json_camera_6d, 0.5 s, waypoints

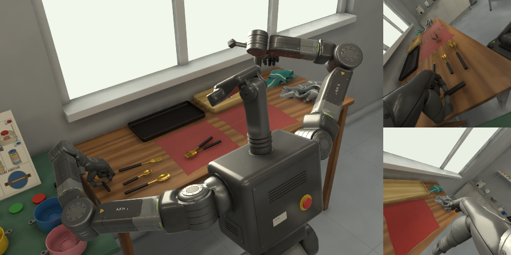R 282 -223 1439, 15 71 69, 41 -67 61, 96, tips 15 -12 123, 21 106 124, 4 106 125, -13 107 122, -28 104 102. L -334 217 1380, 6 83 55, -80 37 -47, 2, tips 18 -34 106, 19 -57 108, 6 -45 63, -10 -43 56, -22 -41 51. Base. Camera 937, -6 -83 -55
{"right": {"position": [0.282, -0.223, 1.439], "rotation": [-0.899, -0.192, 0.394, 0.412, -0.675, 0.612], "gripper": 0.096, "thumb": [0.015, -0.012, 0.123], "index": [0.021, 0.106, 0.124], "middle": [0.004, 0.106, 0.125], "ring": [-0.013, 0.107, 0.122], "little": [-0.028, 0.104, 0.102]}, "left": {"position": [-0.334, 0.217, 1.380], "rotation": [0.592, 0.412, -0.692, -0.803, 0.369, -0.468], "gripper": 0.002, "thumb": [0.018, -0.034, 0.106], "index": [0.019, -0.057, 0.108], "middle": [0.006, -0.045, 0.063], "ring": [-0.010, -0.043, 0.056], "little": [-0.022, -0.041, 0.051]}, "base": [0.000, 0.000, 0.000]}

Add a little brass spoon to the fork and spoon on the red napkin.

{"right": {"position": [0.282, -0.223, 1.439], "rotation": [-0.899, -0.192, 0.394, 0.412, -0.675, 0.612], "gripper": 0.096, "thumb": [0.015, -0.012, 0.123], "index": [0.021, 0.106, 0.124], "middle": [0.004, 0.106, 0.125], "ring": [-0.013, 0.107, 0.122], "little": [-0.028, 0.104, 0.102]}, "left": {"position": [-0.291, 0.180, 1.377], "rotation": [0.685, 0.363, -0.632, -0.726, 0.415, -0.549], "gripper": 0.000, "thumb": [0.018, -0.038, 0.104], "index": [0.019, -0.053, 0.105], "middle": [0.006, -0.045, 0.062], "ring": [-0.010, -0.043, 0.056], "little": [-0.021, -0.041, 0.052]}, "base": [0.001, 0.000, 0.000]}
